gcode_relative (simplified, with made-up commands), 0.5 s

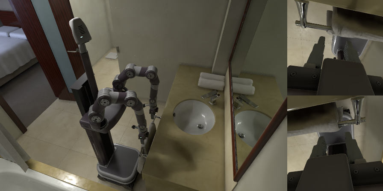R 339 -51 840, 0 1 -100, 0 -100 -1, 42. L 340 237 840, 0 0 -100, 0 -100 0, 43. Camera 667 -857 2094, -27 71 -65, 95 32 -4

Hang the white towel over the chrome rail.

T1 G91 G1 X-8.9 Y-50.0 Z81.9 A-0.3 B-0.1 C0.1 S42.0
T2 G91 G1 X-7.6 Y50.5 Z82.6
